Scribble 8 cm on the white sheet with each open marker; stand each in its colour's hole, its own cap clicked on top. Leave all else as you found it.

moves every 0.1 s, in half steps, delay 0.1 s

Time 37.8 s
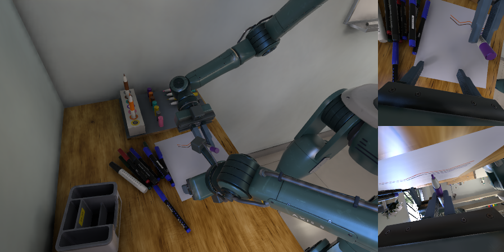C545 R516616343539534415591500542013e559568415 L511625323478586546590500543080e581552257

R475506468
R477504469
R470502482
R464502494500500500500
R461502502
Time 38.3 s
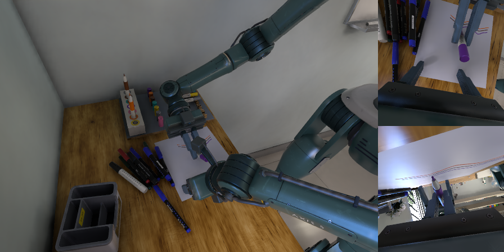C545 R509616337539534414591500542013e553568407 L511625323478586546590500543080e581552257

R463504504
R476504503
hold
R497502501
hold
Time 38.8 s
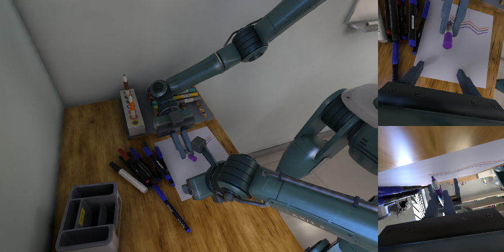C545 R502616338539534414591500541013e546566402 L511625323478586546590500543080e581552257

R499500502
R497484501499500502500
R496464505500500506500
R489460515503496522500
R484470528506494540500
R474482540506492557500
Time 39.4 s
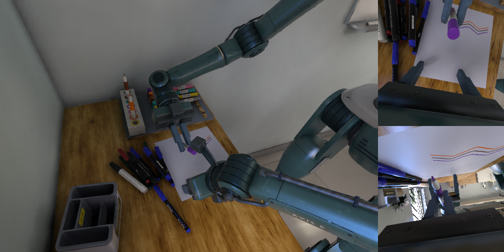C545 R501610340536540416590510543013e548566407 L511625323478586546590500543080e581552257

R469492549509490568500
R465496554509488573500
R465496554511488573500
R463492555513486574500
R462490557515486575500
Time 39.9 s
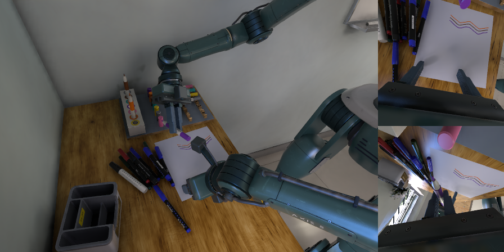C545 R492607354507565424559558556013e556560425 L511625323478586546590500543080e581552257

R459490560520484574500
R459490560523484571500
R454486563530482569500
R454484563535482565500
R451480564542482563500
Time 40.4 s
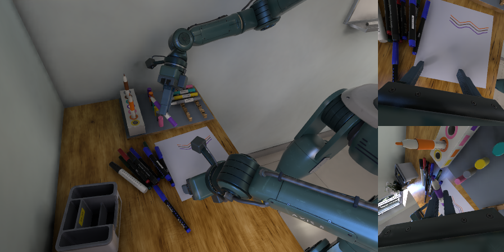C545 R482604368476574438512566574013e562555434 L511625323478586546590500543080e581552257

R453480564548482558500
R451478566551484555500
R451478564552486553500
R446480556550486553500
R439486543542488550500
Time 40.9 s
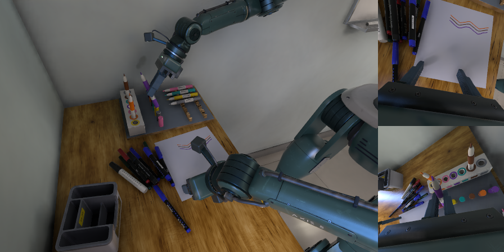C545 R470599385443575466474523594013e564546442 L511625323478586546590500543080e581552257

R433500518524494542500
R430512494506498534500
R442516483496500524500
R461512485495500515500
R480508491497502508500
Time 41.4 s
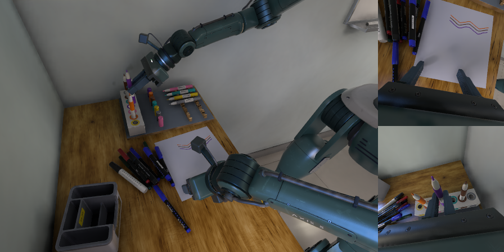C545 R454599387423558473467501594013e563554435 L511625323478586546590500543080e581552257

hold
hold
hold
hold
R499506502
R501512503
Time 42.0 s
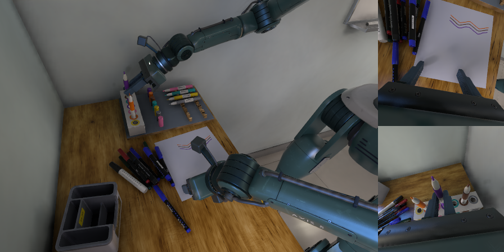C545 R453600387422556473468501595013e563556433 L511625323478586546590500543080e581552257

R501514503
R500514500
R498514499
R498512499
R500514500
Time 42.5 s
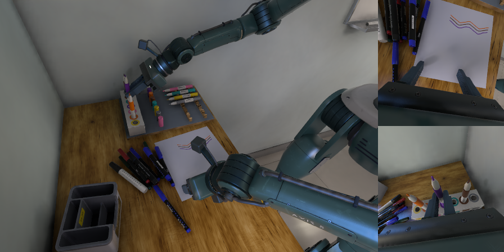C545 R453603387422556473468501595013e563557432 L511625323478586546590500543080e581552257

R500514500
R500514500
R500514500
R500514500
R500512500
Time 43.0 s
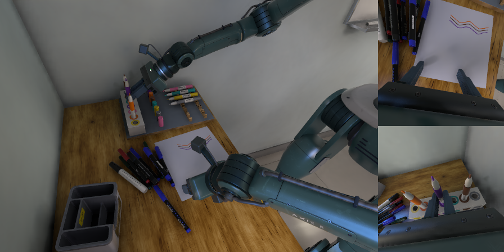C545 R453606387422556473468501595013e563558431 L511625323478586546590500543080e581552257

R500512500
R500514500
R500514500
R500514500
hold
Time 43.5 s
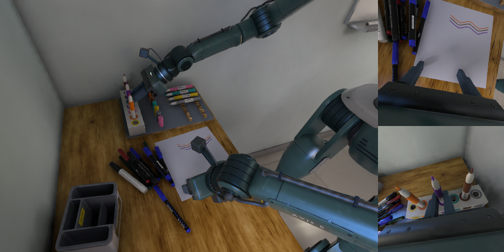C545 R453609387422556473468500595013e563559429 L511625323478586546590500543080e581552257

hold
R500502500500500500510
R498502499500500500506
hold
R499498502
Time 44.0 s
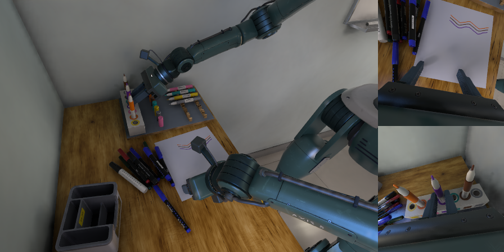C545 R453610387422556473468500595019e563560429 L511625323478586546590500543080e581552257

R516492508
R535486514501500498500
R554486522503504484500
R563490527506510468500
R566502528513516449500
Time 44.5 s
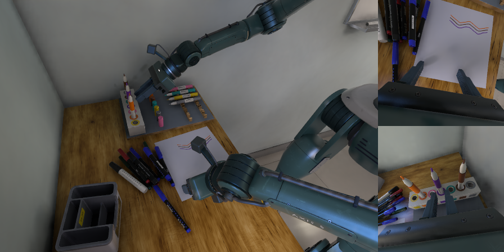C545 R463607391427565477471502596019e569556436 L511625323478586546590500543080e581552257

R570510530516518432500
R573512528519516424500
R575512529520512420500
R577510528523502419500 L503516499
R579504528523494419500
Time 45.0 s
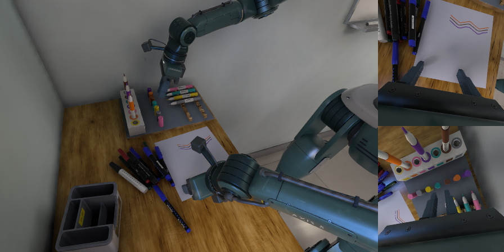C545 R483609398481598497482500598019e557546438 L511625323478586546590500543080e581552257

R579502528522488421500 L503514499
R572500524518484426500
R563504521515482435500
R549512516513484448500e464508463
R530524510509490467500e473502474
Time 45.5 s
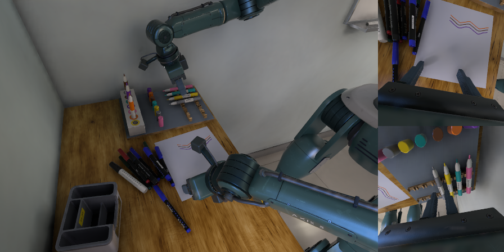C545 R499610403535593512470499595019e547546431 L511625323478586546590500543080e581552257

R511530504503496484500e485504482
R504522501
R500510500
hold
hold
R498512499
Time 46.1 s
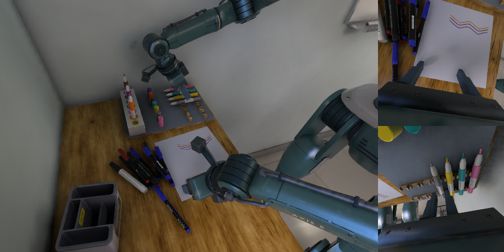C545 R502614404545588515467500594019e543547427 L511625323478586546590500543080e581552257

R500524500
R500528500
R500526500
R498522499
R497518501
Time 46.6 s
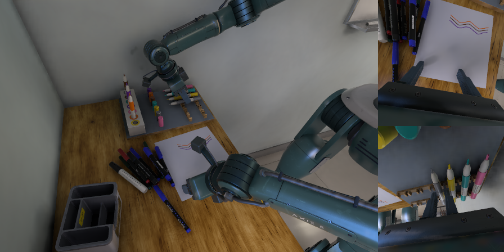C545 R502620404545588515467501595019e543549425 L511625323478586546590500543080e581552257

R498510499
hold
hold
hold
R497502501500500500481
hold
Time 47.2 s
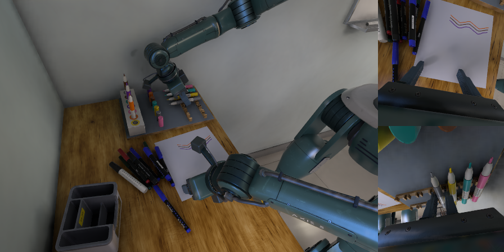C545 R502622404544588515467500595015e543550424 L511625323478586546590500543080e581552257

hold
R497498501
R497482501
R501460498500502500500
R510446482492514497500
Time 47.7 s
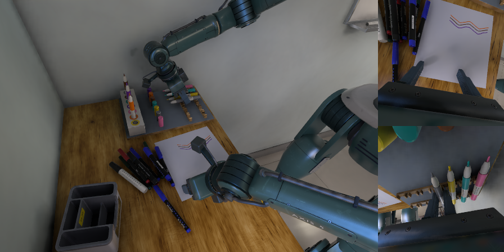C545 R502618404544588515468501595013e543549426 L511625323478586546590500543080e581552257

R523446461485526493500e506478525
R537462432477544486500e513484523
R549480411470560482500
R553490399468568477500
R551490397467570472500
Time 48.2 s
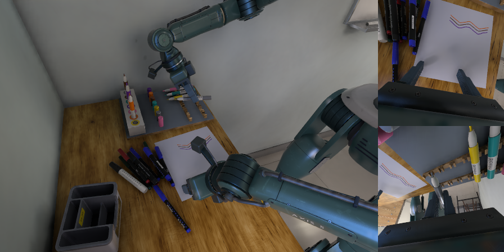C545 R512608386552582476510522597013e549548431 L511625323478586546590500543080e581552257

R549488398473570466500
R545488403478568459500
R542488406482564454500
R539488410485560449500
R532490416488556448500
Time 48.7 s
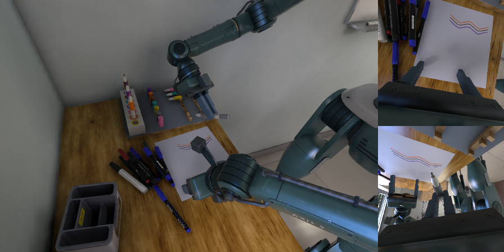C545 R522605363551557435565524572013e559555431 L511625323478586546590500543080e581552257

R527498427489552450500
R522522442491540459500
R515544463494526475500
R506550481497514489500
R503542492
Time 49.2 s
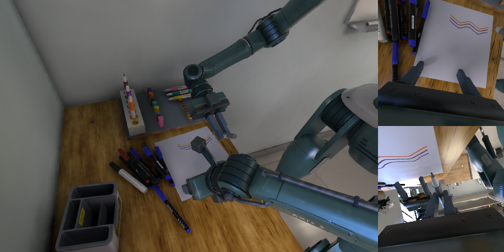C545 R528611348539534415591501542013e570566424 L511625323478586546590500543080e581552257

R500524500
hold
hold
R498500499501500498500
hold
hold
